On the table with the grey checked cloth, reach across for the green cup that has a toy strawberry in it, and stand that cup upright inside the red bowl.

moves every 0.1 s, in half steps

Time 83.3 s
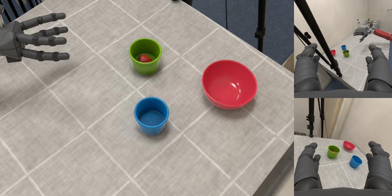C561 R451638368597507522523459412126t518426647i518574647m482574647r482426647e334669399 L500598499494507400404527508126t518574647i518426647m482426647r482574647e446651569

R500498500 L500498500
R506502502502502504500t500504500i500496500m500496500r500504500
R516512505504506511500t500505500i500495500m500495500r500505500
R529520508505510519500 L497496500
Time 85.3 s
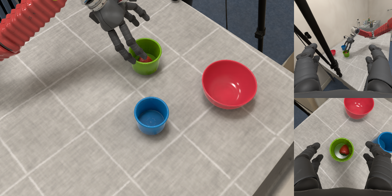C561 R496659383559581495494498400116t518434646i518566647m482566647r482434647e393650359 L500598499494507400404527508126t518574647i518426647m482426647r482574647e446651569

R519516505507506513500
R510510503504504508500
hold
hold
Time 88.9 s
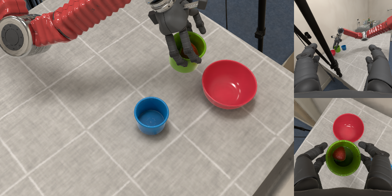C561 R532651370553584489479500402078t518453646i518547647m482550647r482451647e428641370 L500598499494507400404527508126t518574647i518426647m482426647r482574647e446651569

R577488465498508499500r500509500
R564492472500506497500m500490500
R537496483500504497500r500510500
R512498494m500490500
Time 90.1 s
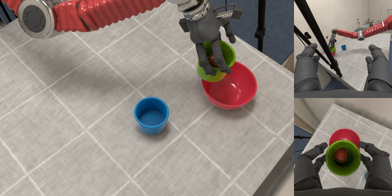C561 R549650363553584486475500403078t518453646i518547647m482549646r482451646e441633378 L500598499494507400404527508126t518574647i518426647m482426647r482574647e446651569

R565512471499500494500m500487499r500514499
R557536474499500494500m500486500r500514500
R540556483499500494500
R520566491498500496500m500485500r500514500
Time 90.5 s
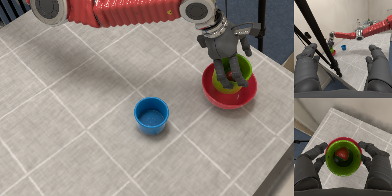C561 R560659358556582486475501403078t518453646i518547647m482549646r482451646e448628384 L500598499494507400404527508126t518574647i518426647m482426647r482574647e446651569

R508560496r500515500
R500546497
R497538500m500484500
R500522500
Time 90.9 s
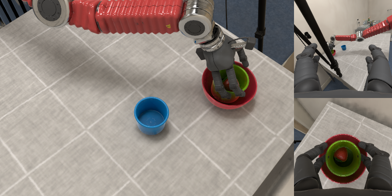C561 R560669358556581486475500403078t518453646i518547647m482549646r482451646e448631386 L500598499494507400404527508126t518574647i518426647m482426647r482574647e446651569

R499514502r500516500
Rm500483500
hold
Rr500517499
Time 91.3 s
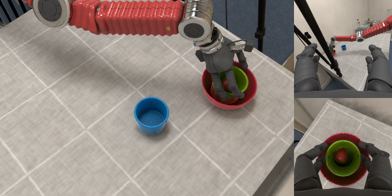C561 R560671358556581486475500403078t518453646i518547647m482548647r482451646e448632387 L500598499494507400404527508126t518574647i518426647m482426647r482574647e446651569

Rm500482499
hold
Rr500518499
hold
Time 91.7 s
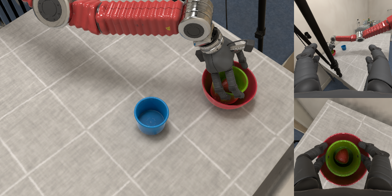C561 R560671358556581486475500403078t518453646i518547647m482548647r482452646e448632386 L500598499494507400404527508126t518574647i518426647m482426647r482574647e446651569

Rm500481499
Rr500519499
R497494500
hold
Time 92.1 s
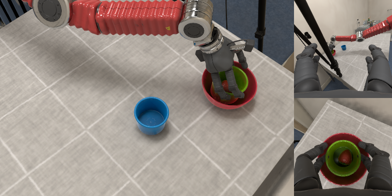C561 R560670358556581486475500403078t518453646i518547647m482548647r482452646e448632386 L500598499494507400404527508126t518574647i518426647m482426647r482574647e446651569

R498496499m500480498
Rr500520499
hold
R497496500
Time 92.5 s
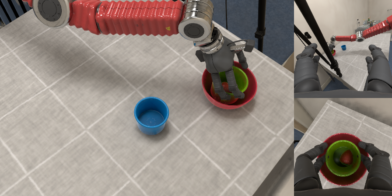C561 R560670358556581486475500403078t518453646i518547647m482548646r482451646e448632386 L500598499494507400404527508126t518574647i518426647m482426647r482574647e446651569

Rt500496500i500504500m500484499r500516500
R497498500t500492500i500507500m500488501r500512501
Rt500489500i500511500m500493502r500507502
R497498500t500489500i500512500m500499502r500502502
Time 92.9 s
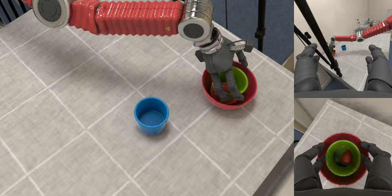C561 R560671358556581486475500403094t518444646i518555647m482549647r482451647e448632386 L500598499494507400404527508126t518574647i518426647m482426647r482574647e446651569

Ri500508500m500501502r500500502
Rt500496500m500502501r500498501
Rm500504501r500496501
Rm500507499r500494500
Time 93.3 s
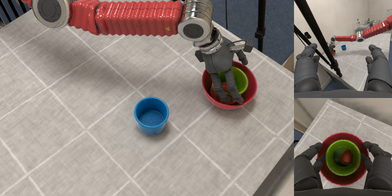C561 R560671358556581486475500403106t518439647i518561647m482553649r482447649e448633386 L500598499494507400404527508126t518574647i518426647m482426647r482574647e446651569

Rm500509498r500492498
Rr500493498
hold
R500494500m500502499r500497499
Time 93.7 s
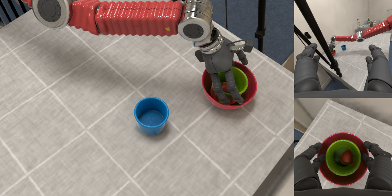C561 R560671358556581486475500403106t518439647i518561647m482560647r482440647e448633386 L500598499494507400404527508126t518574647i518426647m482426647r482574647e446651569

R500488500e499492494
R497474500
R493458499m500501500
R486440504
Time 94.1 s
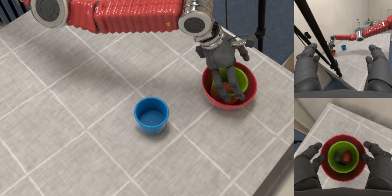C561 R560665358556581486475500403106t518439646i518561647m482561647r482439647e448631385 L500598499494507400404527508126t518574647i518426647m482426647r482574647e446651569

R471420507
R451414512
R436420515
R432438517
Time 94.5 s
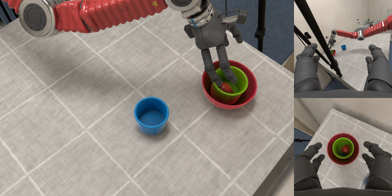C561 R550649361557581485475500403106t518439646i518561647m482562647r482439647e442632378 L500598499494507400404527508126t518574647i518426647m482426647r482574647e446651569

R438456516
R454472512
R476484504
hold
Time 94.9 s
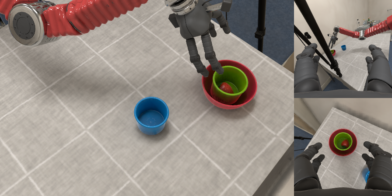C561 R542644362557581485475500403106t518439646i518561647m482562647r482439647e436635374 L500598499494507400404527508126t518574647i518426647m482426647r482574647e446651569

hold
R499498502
hold
hold
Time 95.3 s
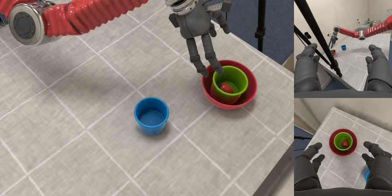C561 R542644363556581486475500403106t518439646i518561647m482562647r482439647e436635374 L500598499494507400404527508126t518574647i518426647m482426647r482574647e446651569

R499498502
hold
hold
hold
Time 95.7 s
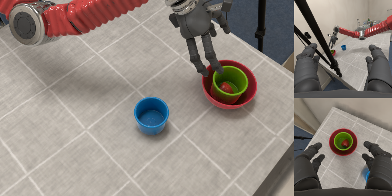C561 R542645363556581486475500403106t518439646i518561647m482562647r482439647e436635374 L500598499494507400404527508126t518574647i518426647m482426647r482574647e446651569

hold
hold
hold
hold
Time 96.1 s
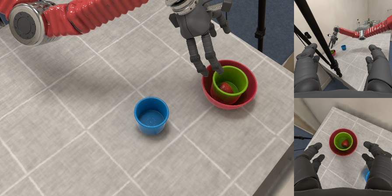C561 R542645363556581486475500403106t518439646i518561647m482562647r482439647e436635374 L500598499494507400404527508126t518574647i518426647m482426647r482574647e446651569

hold
hold
hold
hold
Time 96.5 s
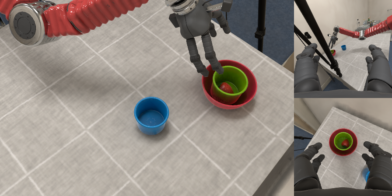C561 R542645363556581486475500403106t518439646i518561647m482562647r482439647e436635374 L500598499494507400404527508126t518574647i518426647m482426647r482574647e446651569

done
